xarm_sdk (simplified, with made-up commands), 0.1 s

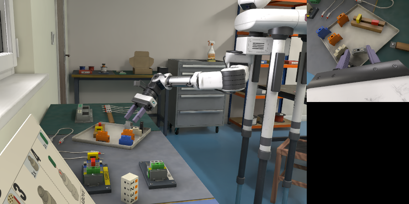R 743 249 60, 52 52 -68, 70 -71 0, 49. Base. Camera 586 1443 396, 5 -98 -21, -100 -6 3
arm.set_servo_cartesian([742.9, 249.2, 60.2, -179.8, -47.2, 44.6])
arm.set_gripper_position(382)
base.move(0.0, 0.0, 0.0)

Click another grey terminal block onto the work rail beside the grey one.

arm.set_servo_cartesian([743.9, 251.0, 48.2, -180.5, -47.3, 44.6])
